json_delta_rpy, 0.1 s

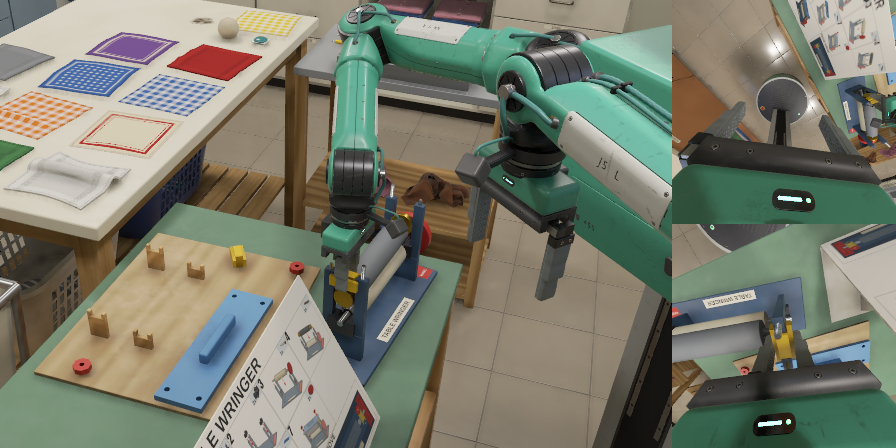R 393 -333 184, 0 0 -100, 82 57 0, 27. L 420 57 492, 0 0 -100, 0 -100 0, 110. Base. Camera 952 572 999, -42 -72 -55, -87 48 4

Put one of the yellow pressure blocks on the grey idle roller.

{"right": {"grip": 0.01}}
